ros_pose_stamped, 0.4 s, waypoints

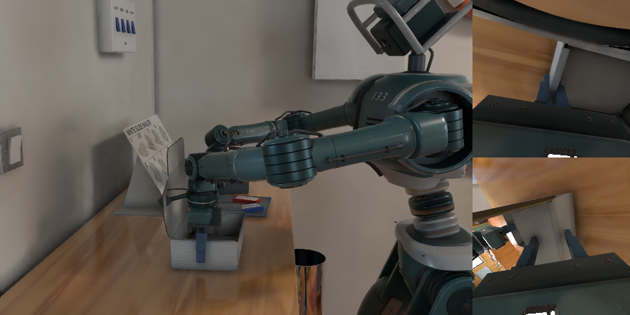R 507 -112 89, 2 62 -78, -2 -78 -63, 52. L 513 110 33, 1 0 -100, -3 -100 0, 9. Base. Camera 387 1220 480, 4 -98 -19, -100 -5 1
right_pose: {position: {x: 0.5074, y: -0.1125, z: 0.0885}, orientation: {x: -0.943, y: 0.013, z: -0.006, w: 0.331}}
right_gripper: {position: 0.0521}
left_pose: {position: {x: 0.5126, y: 0.1104, z: 0.0334}, orientation: {x: 1.000, y: -0.016, z: 0.006, w: 0.002}}
left_gripper: {position: 0.0087}
base: {forward: 0.0000, left: 0.0000, turn_left: 0.000}

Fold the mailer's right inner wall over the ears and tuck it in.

right_pose: {position: {x: 0.5064, y: -0.1076, z: 0.0502}, orientation: {x: -0.985, y: 0.014, z: -0.005, w: 0.170}}
right_gripper: {position: 0.0441}
left_pose: {position: {x: 0.5125, y: 0.1096, z: 0.0334}, orientation: {x: 1.000, y: -0.014, z: 0.003, w: 0.005}}
left_gripper: {position: 0.0000}
base: {forward: 0.0001, left: 0.0002, turn_left: 0.000}
